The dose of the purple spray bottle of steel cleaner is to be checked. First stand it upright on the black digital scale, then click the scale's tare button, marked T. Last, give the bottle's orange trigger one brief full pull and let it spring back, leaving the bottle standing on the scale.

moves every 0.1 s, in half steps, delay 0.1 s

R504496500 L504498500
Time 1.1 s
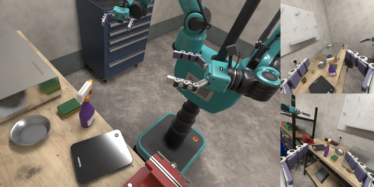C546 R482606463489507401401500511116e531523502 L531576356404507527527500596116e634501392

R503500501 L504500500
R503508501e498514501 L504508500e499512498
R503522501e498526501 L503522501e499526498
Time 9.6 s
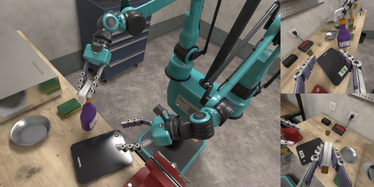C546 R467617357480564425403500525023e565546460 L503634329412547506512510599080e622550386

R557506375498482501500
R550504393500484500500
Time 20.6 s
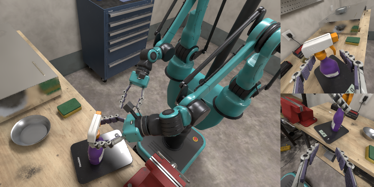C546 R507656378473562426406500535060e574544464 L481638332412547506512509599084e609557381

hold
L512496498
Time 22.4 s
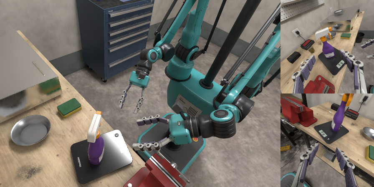C546 R507656378473562426406500535060e574544464 L516628328412547506512509599084e631547391

hold
hold
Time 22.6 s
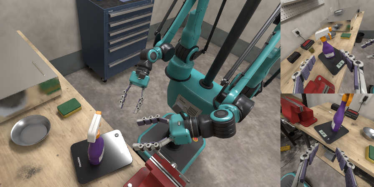C546 R507656378473562426406500535060e574544464 L516628328412547506512509599084e631547391

hold
hold
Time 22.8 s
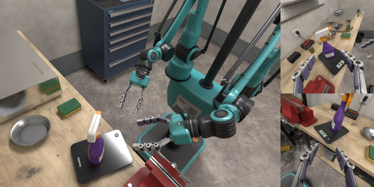C546 R507656378473562426406500535060e574544464 L516628328412547506512509599084e631547391

done
